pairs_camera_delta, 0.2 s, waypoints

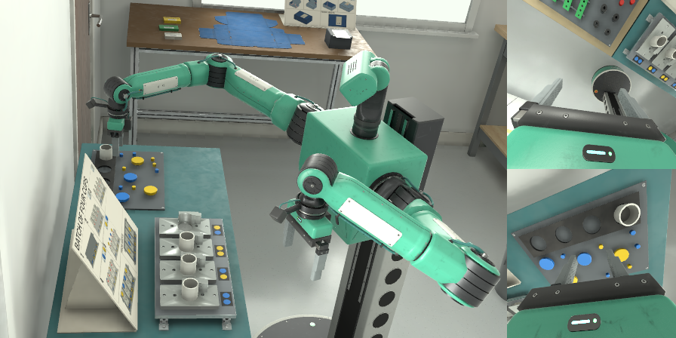R -449 -71 2214, -11 85 51, 2 -51 86, 58. L 104 190 1445, -11 85 51, -45 -50 74, 110. Camera 1228, 12 -85 -51

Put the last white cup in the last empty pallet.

R: position x=-28 y=-22 z=+37 rotation rx=+0.5 ry=+0.7 rz=+0.8 | L: position x=+0 y=+0 z=+0
